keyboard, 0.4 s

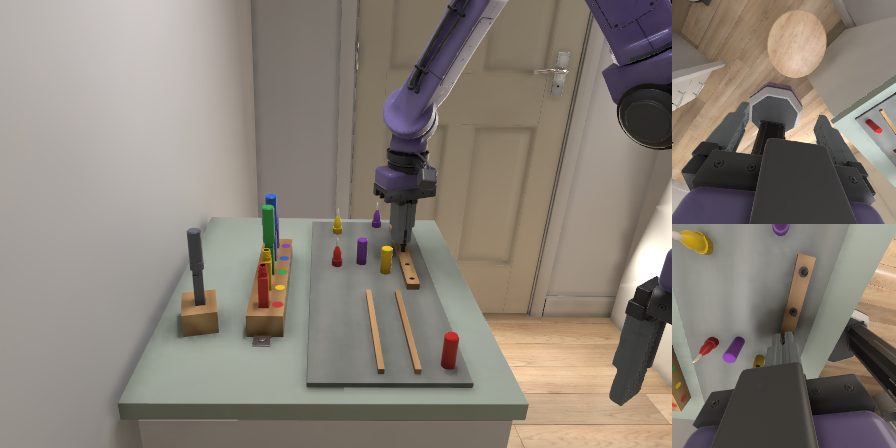R 125 373 816, 0 100 0, 91 0 40, 4. L 256 256 260, 0 100 0, -58 0 82, 94. Camera 421, 1 40 92, 100 -3 0

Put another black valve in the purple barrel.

R> a59 r61 s7 q11 x4
